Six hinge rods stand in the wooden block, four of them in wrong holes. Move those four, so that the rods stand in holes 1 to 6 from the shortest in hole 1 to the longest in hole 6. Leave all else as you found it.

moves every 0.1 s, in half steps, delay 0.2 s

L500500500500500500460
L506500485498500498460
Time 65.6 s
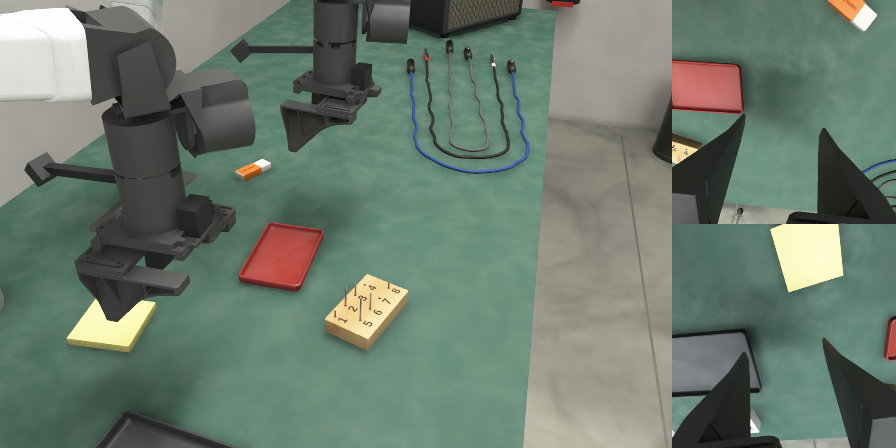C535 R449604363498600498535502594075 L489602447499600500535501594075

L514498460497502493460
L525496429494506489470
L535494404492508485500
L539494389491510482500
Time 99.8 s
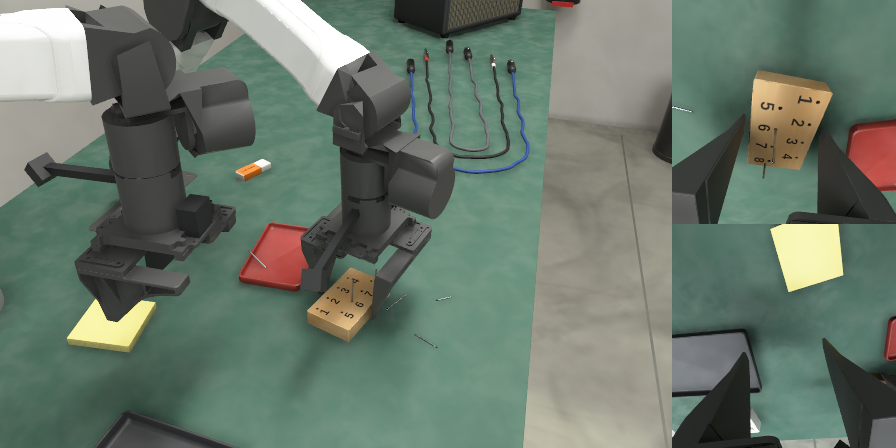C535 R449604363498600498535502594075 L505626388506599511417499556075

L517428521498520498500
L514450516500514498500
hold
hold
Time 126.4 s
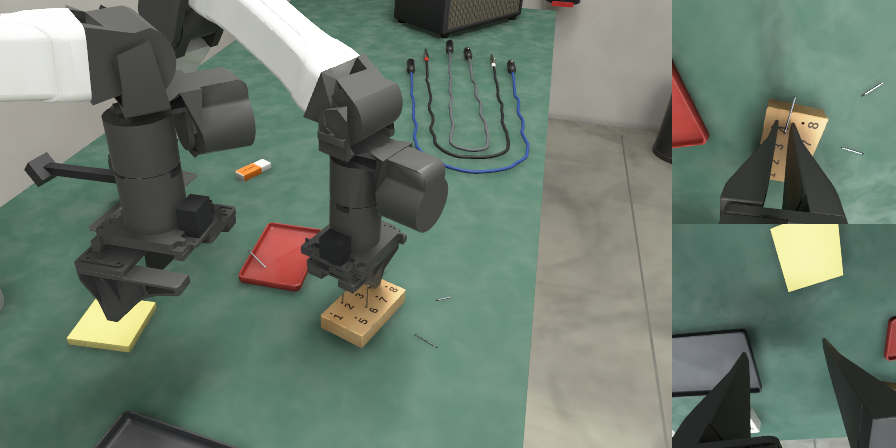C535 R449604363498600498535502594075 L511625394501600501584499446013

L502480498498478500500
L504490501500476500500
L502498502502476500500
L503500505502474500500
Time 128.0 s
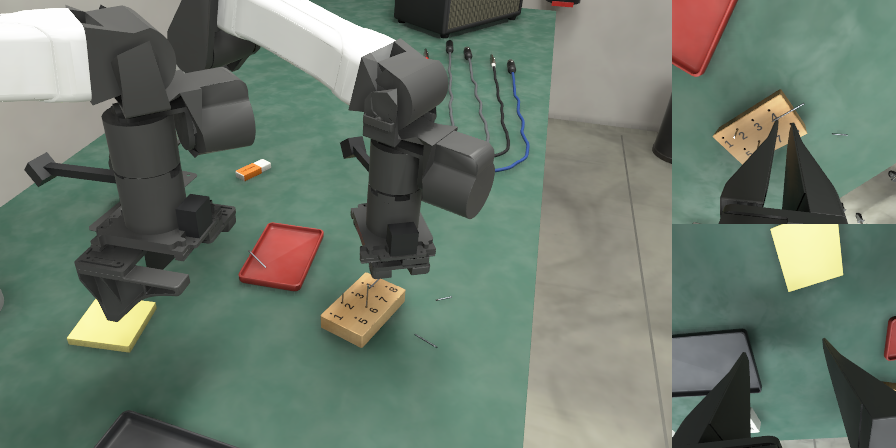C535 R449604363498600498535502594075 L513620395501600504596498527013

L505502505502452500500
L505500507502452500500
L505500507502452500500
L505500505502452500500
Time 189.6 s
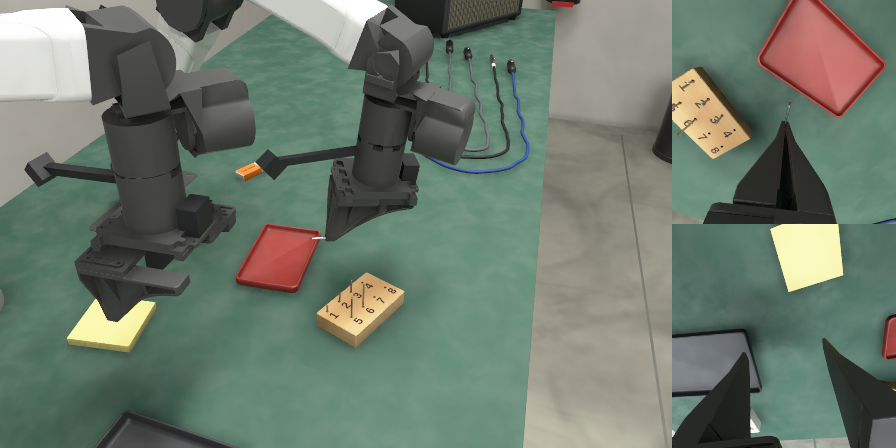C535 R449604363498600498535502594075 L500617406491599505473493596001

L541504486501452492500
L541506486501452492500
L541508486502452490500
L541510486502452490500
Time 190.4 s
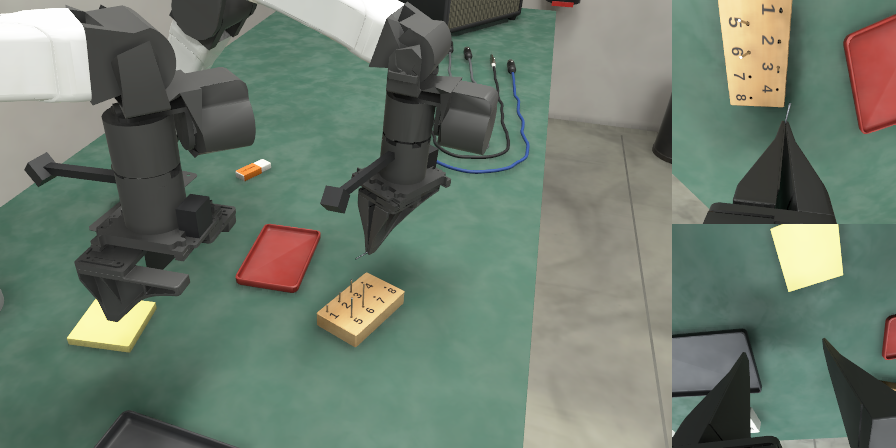C535 R449604363498600498535502594075 L513619400499600503425497566001

L517514482501464492500
L510510487501478494500
L503506494500488498500
hold
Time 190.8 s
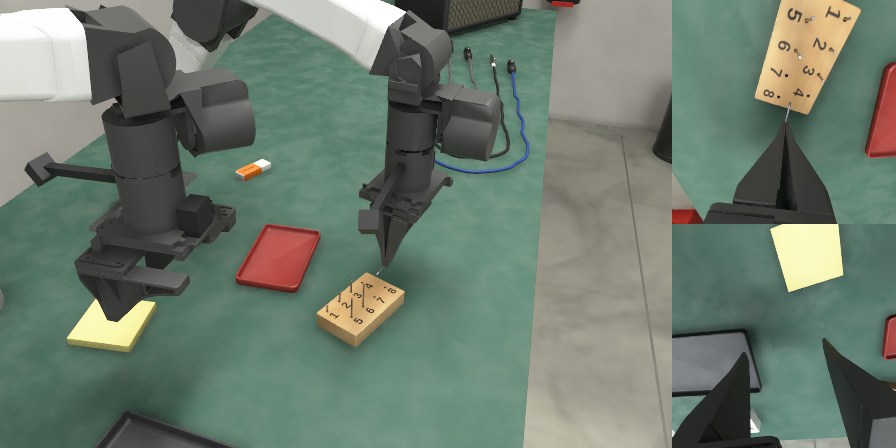C535 R449604363498600498535502594075 L517622397503600504411501546001

hold
L495510491500504502500
L492522489499504504500
L493526493499504504500
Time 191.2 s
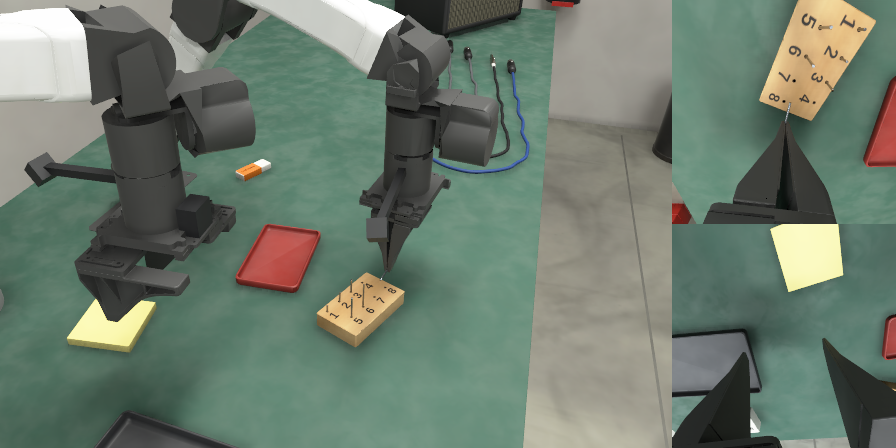C535 R449604363498600498535502594075 L517622397503600504410501544001

L496524499499502504500
L498518502
L496514499
L496510499498502502500
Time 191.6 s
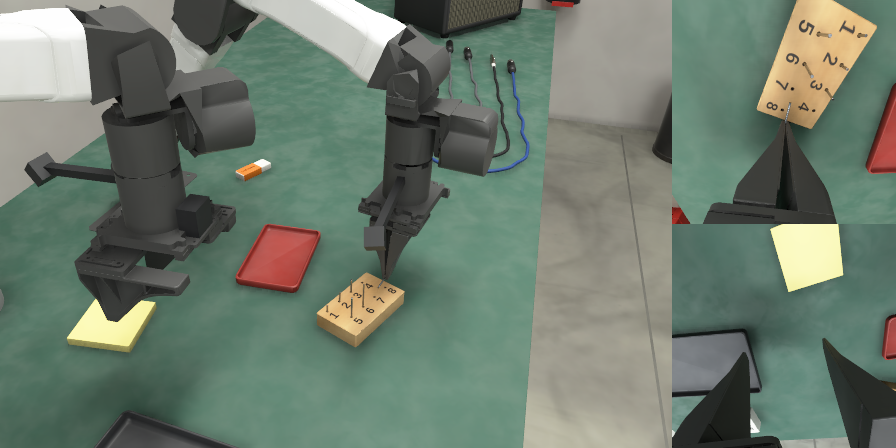C535 R449604363498600498535502594075 L517625396502600503411500545001

L498510500
hold
hold
L498510500500500502512
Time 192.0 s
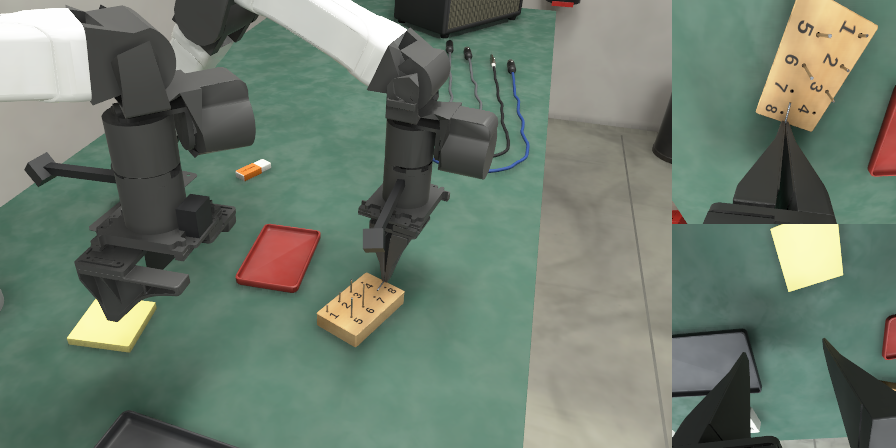C535 R449604363498600498535502594075 L517626396502600502411501546001

hold
hold
hold
hold
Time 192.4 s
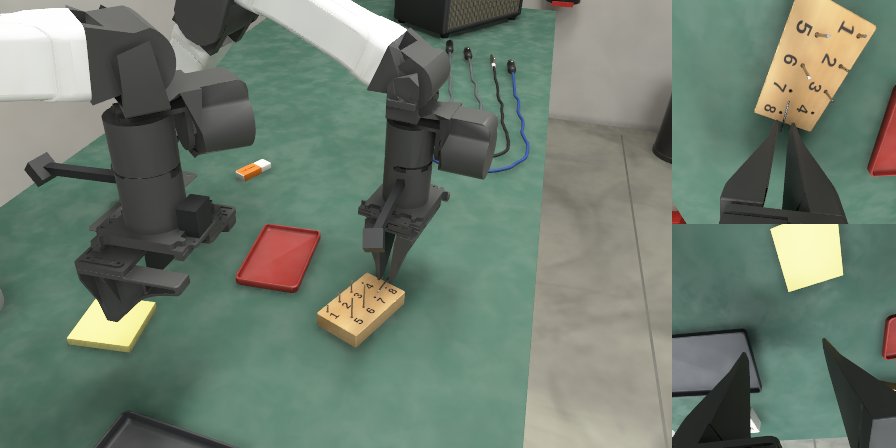C535 R449604363498600498535502594075 L517626396502600502411500546013

hold
L500490500500500500500
L502476498498500500500
L504478501487500506500
L504488501474500514500
L504496503465500519500
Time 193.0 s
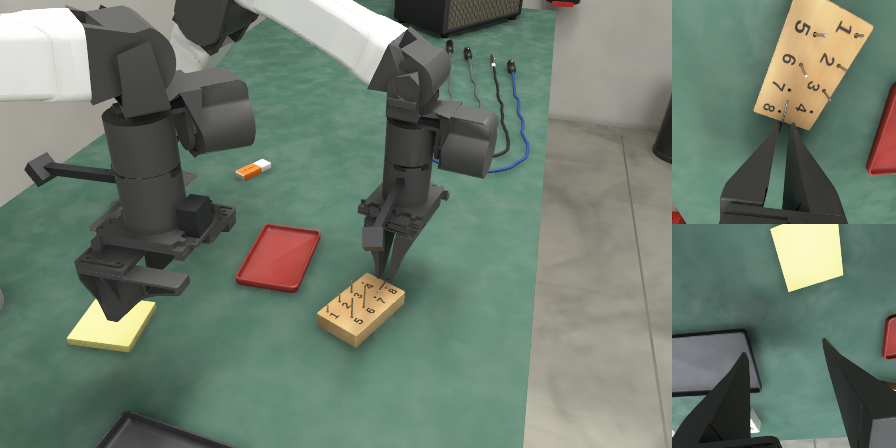C535 R449604363498600498535502594075 L516624396501600502411500546013

L503500505462500521500
L502500502460500520500
L501500504460500520500
L501500504460500520500
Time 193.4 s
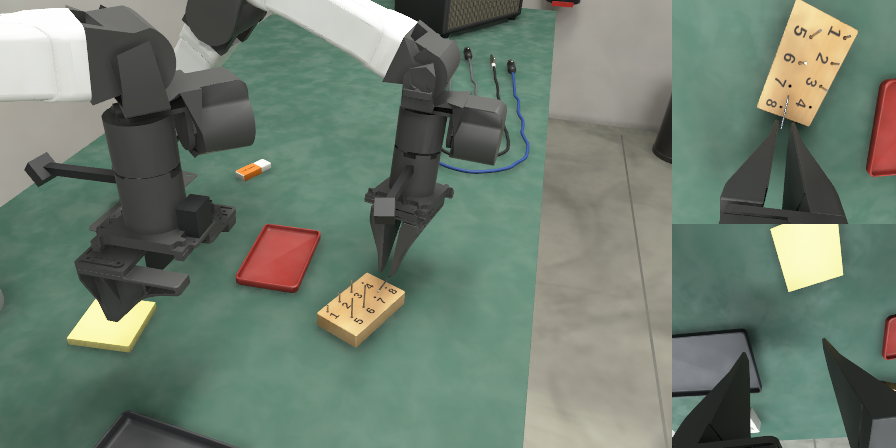C535 R449604363498600498535502594075 L517623397490598482411500546013

L501498504460500522500
L501498504460500522500
L501500504460500520500
L501500504462500521500
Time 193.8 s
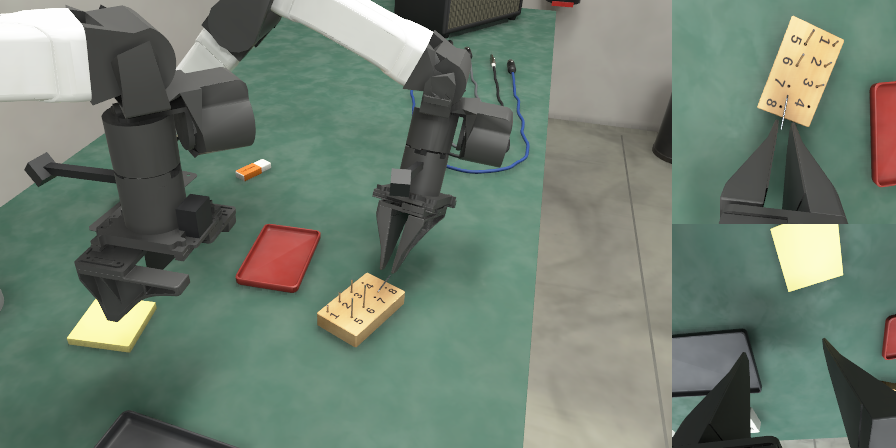C535 R449604363498600498535502594075 L517623397478589460411499546013

L500500502465500519500
L502500502474500514500
hold
hold
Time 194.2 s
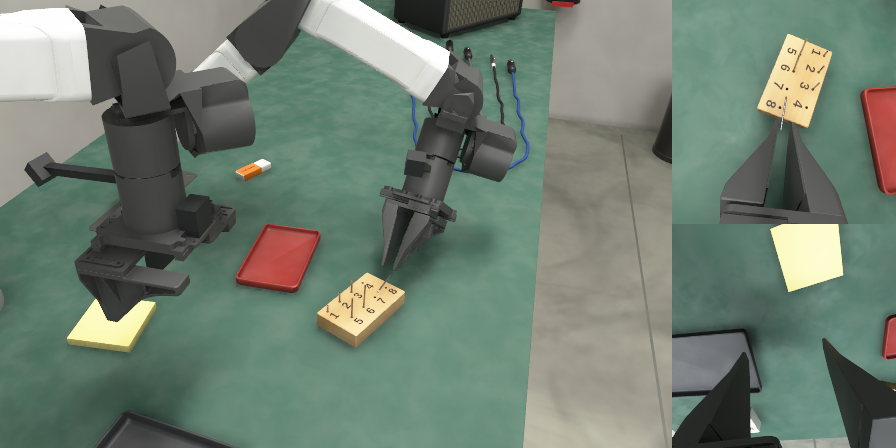C535 R449604363498600498535502594075 L517623398469575442411499546013

hold
L497506493
L494514487497498504500
L494518489
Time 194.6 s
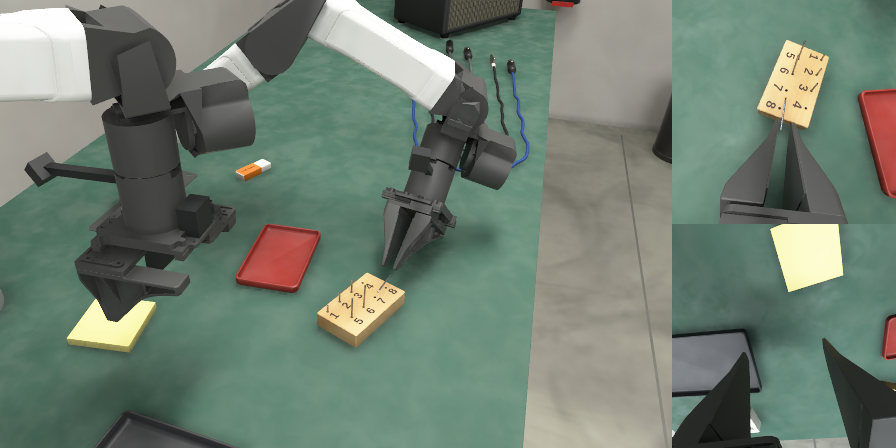C535 R449604363498600498535502594075 L517623397467573440412499547013

L494518489
L493514491
L495514493
hold
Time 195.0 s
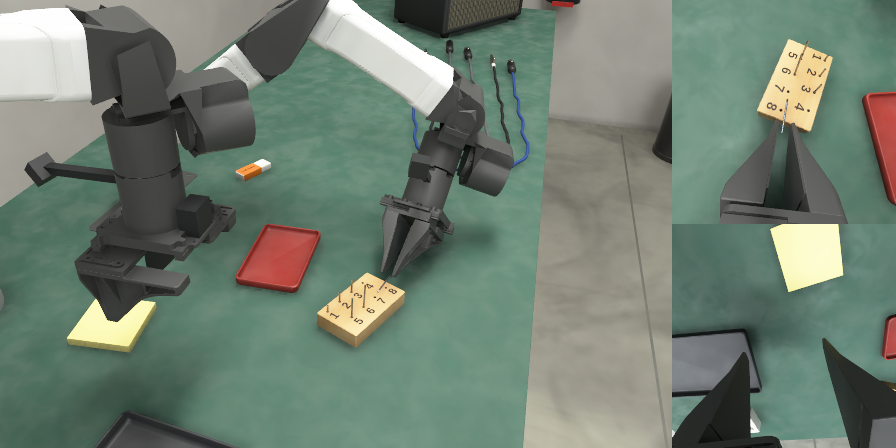C535 R449604363498600498535502594075 L516625396467572439411499546013

L499506496
hold
hold
L496504497498500502487
hold
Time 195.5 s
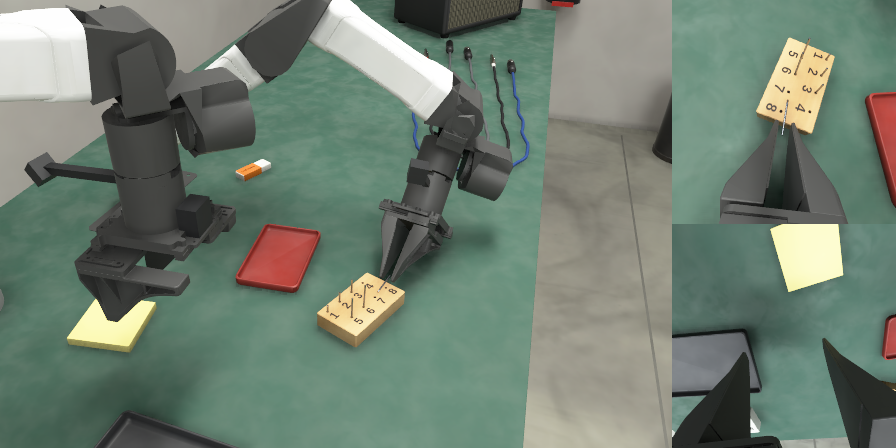C535 R449604363498600498535502594075 L516626396467572439411498546013

hold
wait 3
L498490498502500498500
L500476498505502495500
L502458500509502491500
